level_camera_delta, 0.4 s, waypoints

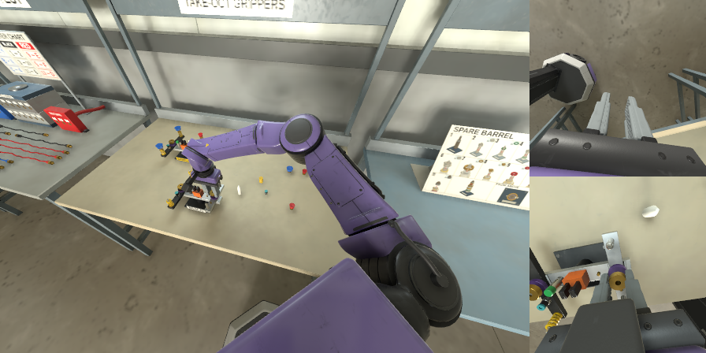R -208 572 423, 0 100 0, 97 0 -26, 25. L -522 448 -32, 0 100 0, -72 0 70, 26. Base. Head -30 48. Camera 669, 0 75 66, 100 0 0

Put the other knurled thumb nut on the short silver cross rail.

R500505500500522500475 L500500500 B500500500
